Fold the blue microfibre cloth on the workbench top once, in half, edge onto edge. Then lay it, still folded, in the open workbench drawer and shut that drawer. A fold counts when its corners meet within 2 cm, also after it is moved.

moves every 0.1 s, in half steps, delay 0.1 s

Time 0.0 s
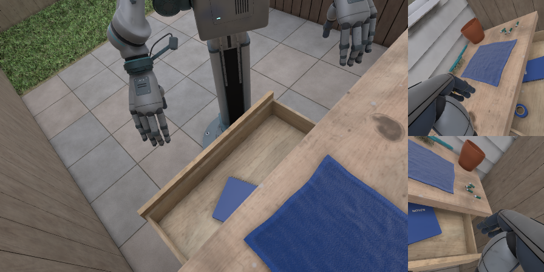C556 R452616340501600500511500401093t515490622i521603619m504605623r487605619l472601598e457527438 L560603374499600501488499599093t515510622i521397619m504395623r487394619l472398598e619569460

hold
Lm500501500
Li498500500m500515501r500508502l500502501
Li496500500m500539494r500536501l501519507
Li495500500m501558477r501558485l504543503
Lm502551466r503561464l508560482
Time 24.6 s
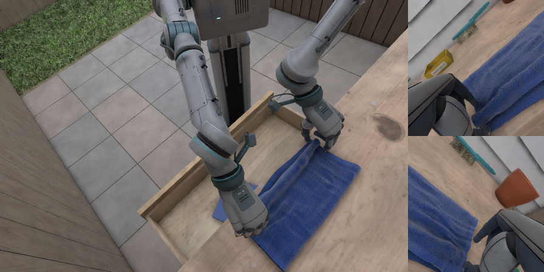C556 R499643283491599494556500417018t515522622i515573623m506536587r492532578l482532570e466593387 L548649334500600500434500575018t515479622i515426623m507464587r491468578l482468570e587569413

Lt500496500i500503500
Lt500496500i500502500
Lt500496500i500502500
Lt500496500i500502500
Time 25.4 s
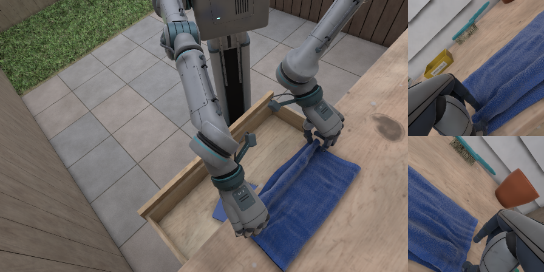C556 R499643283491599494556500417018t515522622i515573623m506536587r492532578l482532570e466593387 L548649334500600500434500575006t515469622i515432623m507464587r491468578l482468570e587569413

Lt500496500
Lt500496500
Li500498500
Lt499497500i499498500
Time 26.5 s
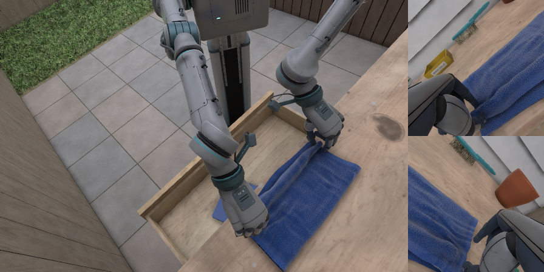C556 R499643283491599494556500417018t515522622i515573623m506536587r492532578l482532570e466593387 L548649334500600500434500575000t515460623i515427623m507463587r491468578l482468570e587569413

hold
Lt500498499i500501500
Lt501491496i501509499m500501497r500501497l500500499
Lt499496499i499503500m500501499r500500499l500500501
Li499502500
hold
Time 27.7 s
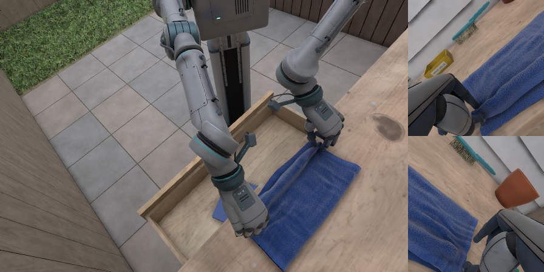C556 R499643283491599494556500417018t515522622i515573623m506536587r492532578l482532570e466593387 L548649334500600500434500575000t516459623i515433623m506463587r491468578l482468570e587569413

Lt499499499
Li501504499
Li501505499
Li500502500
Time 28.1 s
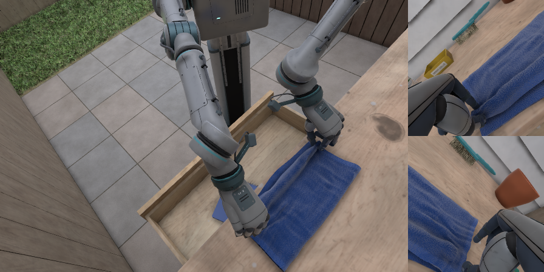C556 R499643283491599494556500417018t515522622i515573623m506536587r492532578l482532570e466593387 L548649334500600500434500575000t515460623i516437622m506463587r491468578l482468570e587569413

Li500497501
Lt500498499i500498500
Li501503499
Li500502500
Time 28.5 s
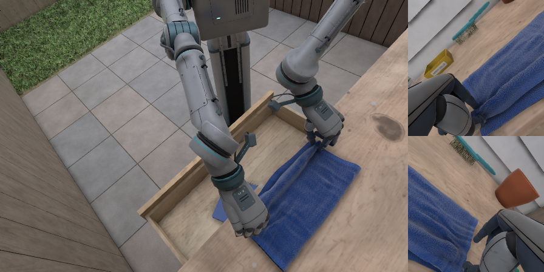C556 R499643283491599494556500417018t515522622i515573623m506536587r492532578l482532570e466593387 L548649334500600500434500575000t515460623i516437622m506463587r491468578l482468570e587569413

Lt499499499i499497500
Li499497501
Li500501500
Lt500500499i501504499
Li501505499
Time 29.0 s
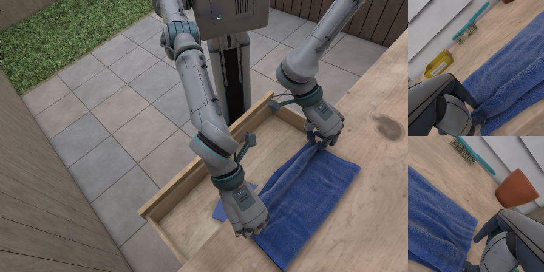C556 R499643283491599494556500417018t515522622i515573623m506536587r492532578l482532570e466593387 L548649334500600500434500575000t515461622i516436622m506463587r491468578l482468570e587569413

hold
Lt499501500i499497501
hold
hold
Li501503499
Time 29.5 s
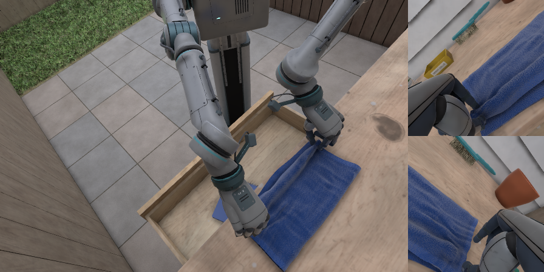C556 R499643283491599494556500417018t515522622i515573623m506536587r492532578l482532570e466593387 L548649334500600500434500575000t515462622i516437622m506464587r491468578l482468570e587569413

Li501504499
Li500501500
Li499496501
Lt500501500
Li500503499
hold
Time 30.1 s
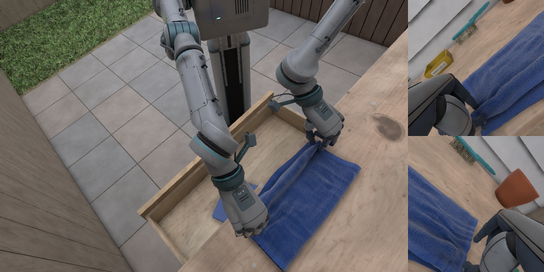C556 R499643283491599494556500417018t515522622i515573623m506536587r492532578l482532570e466593387 L548649334500600500434500575000t515463622i515436622m506464587r491468578l482468570e587569413

Li500502500
Li499496501
hold
Li500503499
Li501504499
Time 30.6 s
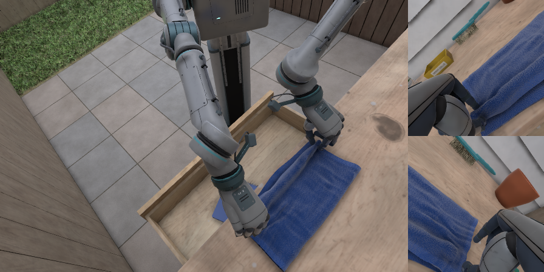C556 R499643283491599494556500417018t515522622i515573623m506536587r492532578l482532570e466593387 L548649334500600500434500575000t515463622i516437622m506464587r491468578l482468570e587569413

Li500502500
Li499496501
hold
Li500503499
hold
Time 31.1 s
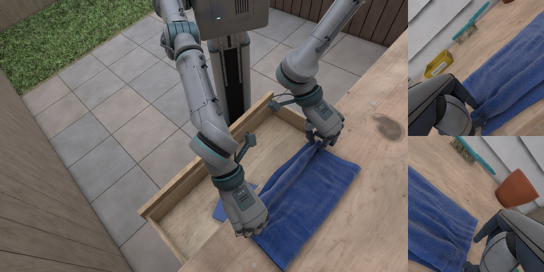C556 R499643283491599494556500417018t515522622i515573623m506536587r492532578l482532570e466593387 L548649334500600500434500575000t515463622i516437622m506464587r491468578l482468570e587569413

Li500502500
Li499496501
hold
Li500503499
hold
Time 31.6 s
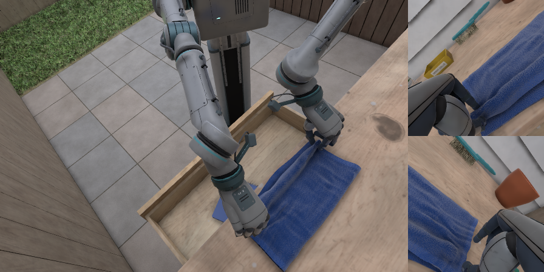C556 R499643283491599494556500417018t515522622i515573623m506536587r492532578l482532570e466593387 L548649334500600500434500575000t515463622i516437622m506464587r491468578l482468570e587569413

L500498500i500503499
L500492500i499496501
L499482503i499494501
L496472506i499496501
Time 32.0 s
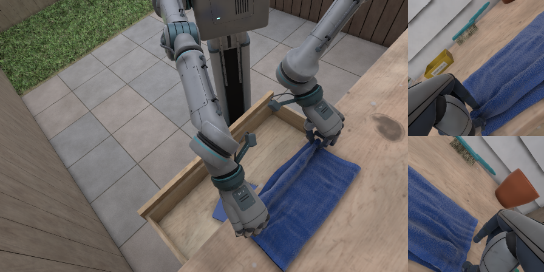C556 R499642283491599494556500417018t515522622i515573623m506536587r492532578l482532570e466593387 L548649334500600500434500575000t515463622i516440622m506464587r491468578l482468570e587568413

Re503494501 L492470507i500499500
L490476508
L492486507i500502500
Li500499500
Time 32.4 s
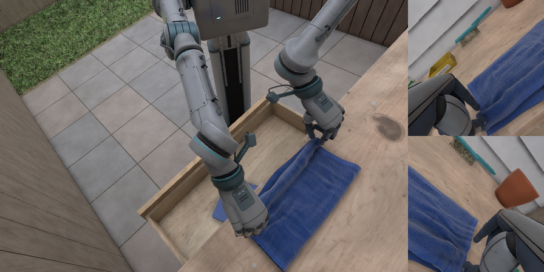C556 R499642283491599494556500417018t515522622i515573623m506536587r492532578l482532570e466593387 L546643336500600499434500575000t515463622i516436622m506464587r491468578l482468570e587565415

L498498501i500499500
Lt500501500i500503499
Li500503500
Li500499500
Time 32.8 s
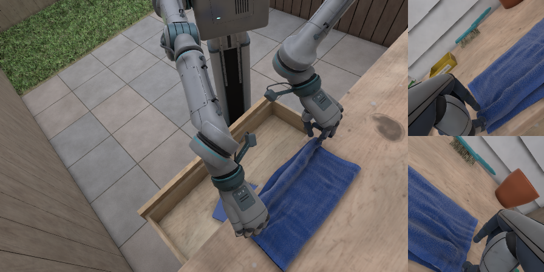C556 R499643283491599494556500417018t515522622i515573623m506536587r492532578l482532570e466594387 L546642336500600500434500575000t515464622i516438622m506464587r491468578l482468570e587565415

hold
Li500502500
Li500504499
Li500505499
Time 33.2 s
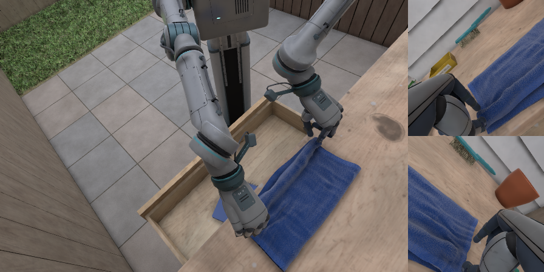C556 R499643283491599494556500417018t515522622i515573623m506536587r492532578l482532570e466594387 L546642336500600500434500575000t515464622i516438622m506464587r491468578l482468570e587565415

Li500503499
Li499497500
Li499496501
Li499495501
hold
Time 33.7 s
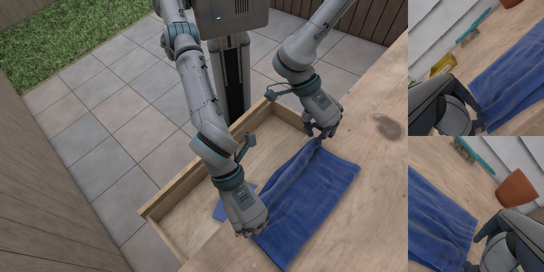C556 R499643283491599494556500417018t515522622i515573623m506536587r492532578l482532570e466594387 L546642336500600500434500575000t515464622i516438622m506464587r491468578l482468570e587565415

Li500502500
Li500504499
Li500505499
Li500503499
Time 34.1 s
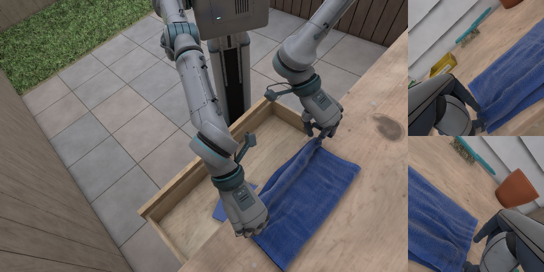C556 R499643283491599494556500417018t515522622i515573623m506536587r492532578l482532570e466594387 L546642336500600500434500575000t515464622i516439622m506464587r491468578l482468570e587565415

Li499497500
Li499496501
Li499495501
hold
Li500502500
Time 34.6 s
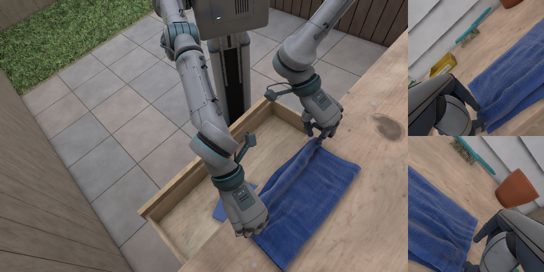C556 R499643283491599494556500417018t515522622i515573623m506536587r492532578l482532570e466594387 L546642336500600500434500575000t515464622i516436622m506464587r491468578l482468570e587565415

Li500504499
Li500505499
Li500503499
Lt500501500i499497500
Li499496501
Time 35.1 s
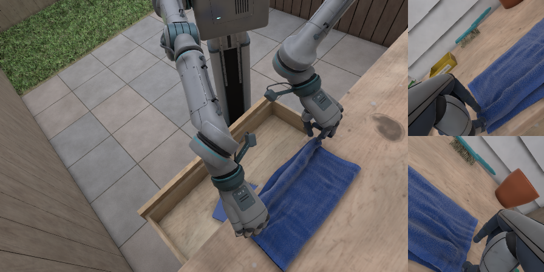C556 R499643283491599494556500417018t515522622i515573623m506536587r492532578l482532570e466594387 L546642336500600500434500575000t515464622i516440622m506464587r491468578l482468570e587565415

Li499495501
hold
Lt500508500i499496500
L502500499t501517500i500487500
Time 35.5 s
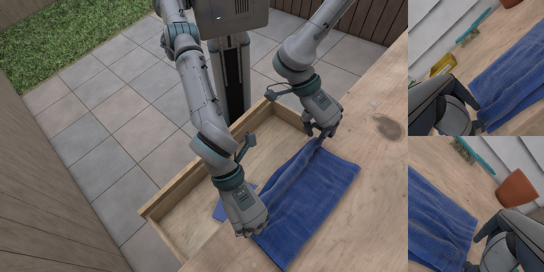C556 R499643283491599494556500417018t515522622i515573623m506536587r492532578l482532570e466594387 L546642336500600500434500575001t515465622i515435623m506464587r491468578l482468570e587565415

hold
L503500497
L502500495497500499500t500504500
L502502495
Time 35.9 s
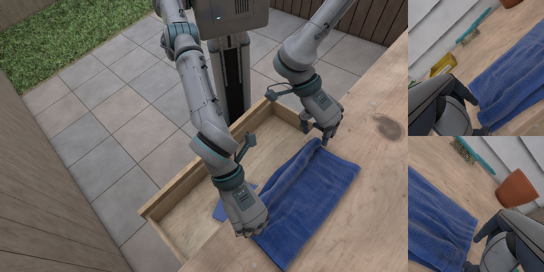C556 R499642283491599494556500417018t515522622i515573623m506536587r492532578l482532570e466594387 L546642336500600500434500575022t515481622i515423623m506464587r491468578l482468570e587565415

L502502495499500498500
L502500495499500498500
L502500495497500497500
L502500495
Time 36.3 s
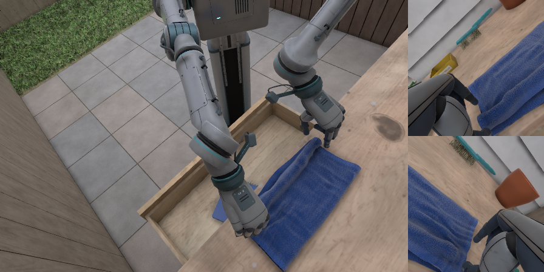C556 R499643283491599494556500417018t515522622i515573623m506536587r492532578l482532570e466594387 L547642335501600499434502575024t515482622i515423623m506464587r491468578l482468570e587565414

L502500495497498499500
L502502495
L504502494499500498500
L504502494499500498500
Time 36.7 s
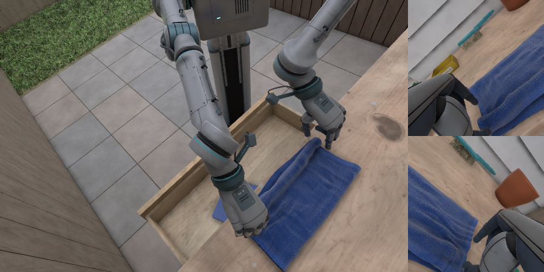C556 R499643283491599494556500417018t515522622i515573623m506536587r492532578l482532570e466594387 L547643333503600497433504574024t515482622i515423623m506464587r491468578l482468570e586565414

L503504497497498499500
L501516497
L502530499499500498500
L502536499
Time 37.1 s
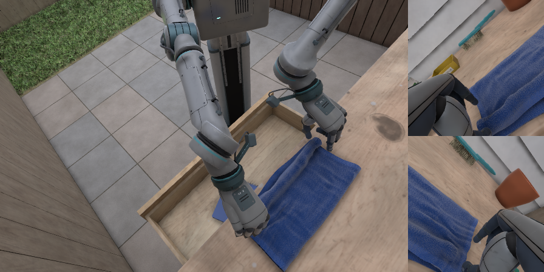C556 R499642283491599494556500417018t515522622i515573623m506536587r492532578l482532570e466594387 L548644332504600495433506574024t515482622i515423623m506464587r491468578l482468570e585566413

L500536500
L500528500
L500516500
L500508500t500499500i500495500
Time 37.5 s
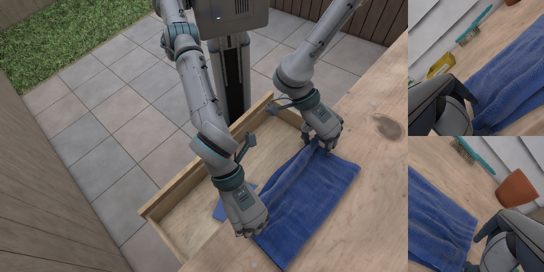C556 R499643283491599494556500417018t515522622i515573623m506536587r492532578l482532570e466594387 L548651332504600495433506574024t515482622i515423623m506464587r491468578l482468570e585569411

Lt500497500i500494500m500500499r500501499l501500500
Lm500501498r500501498l501500499
Lt500498500
L500502500m500501498
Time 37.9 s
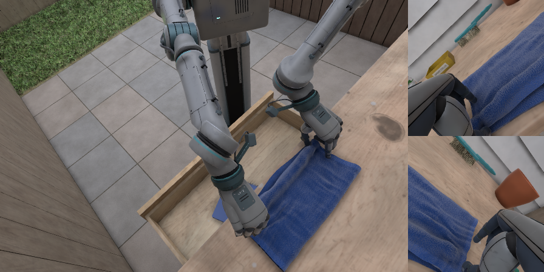C556 R499642283491599494556500417018t515522622i515573623m506536587r492532578l482532570e466594387 L548652332504600495433506574024t515480622i515417623m506464586r491469577l482468569e584569411

Re503494501 Lt500497500i500502500r500501498l500500499
L501502497t500493499i500507500m500501496r500501496l501500497
L505502496501500502500t500492498i500508500m500501497r500501497
L504504494t500498499i500504500m500501499l501500499
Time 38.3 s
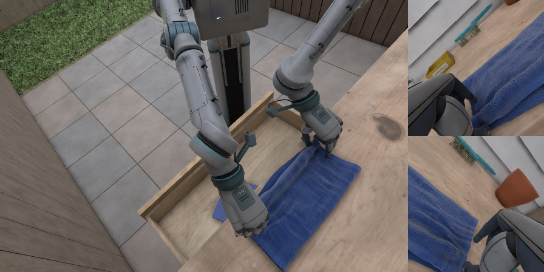C556 R499642283491599494556500417018t515522622i515573623m506536587r492532578l482532570e466593387 L548652332504600495433506574018t515476621i515421623m506465583r491470575l482468567e584569411

L504502494t500509501i500496500m500499503r500499502l500500502
L503500497t500516502i500492500r500499503l500500504
Re503494501 L505500496503500501500t500512502i500495500m500499503r500499503
L504502494t500515500i500491499m500499502l500499502
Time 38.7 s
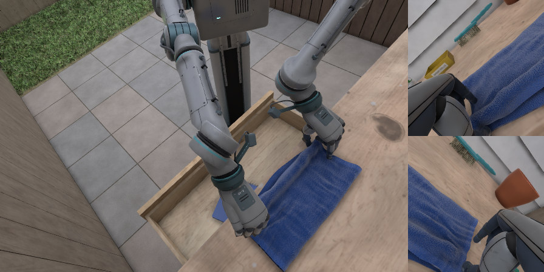C556 R499642283491599494556500417018t515522622i515573623m506536587r492532578l482532570e466594387 L549652331503600496433505574027t515483622i516419623m507465585r492469577l482469569e585570411

L504502494t500514499i499490498m500499502l500499502
L505502496t500513498i499489498
L505502496t500504500i500492499
Lt500498500i500496499
